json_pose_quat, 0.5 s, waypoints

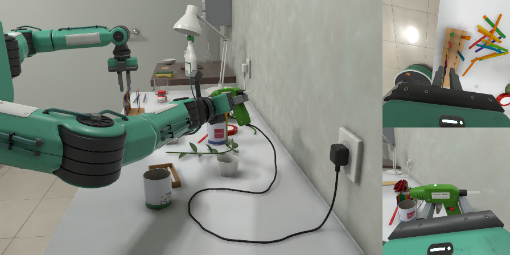R 735 241 181, 68 73 -3, 69 -62 37, 55. L 334 681 140, 0 5 -100, 100 4 0, 17. Base. Camera 636 -802 438, -3 95 -30, 100 2 -4
{"right": {"position": [0.735, 0.241, 0.181], "rotation": [0.153, -0.591, -0.406, -0.681], "gripper": 0.055}, "left": {"position": [0.334, 0.681, 0.140], "rotation": [0.017, -0.693, -0.720, -0.016], "gripper": 0.017}, "base": [0.000, 0.000, 0.000]}

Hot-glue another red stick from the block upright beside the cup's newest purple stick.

{"right": {"position": [0.735, 0.241, 0.182], "rotation": [0.153, -0.590, -0.405, -0.682]}, "left": {"position": [0.335, 0.679, 0.108], "rotation": [0.020, -0.690, -0.723, -0.021]}}
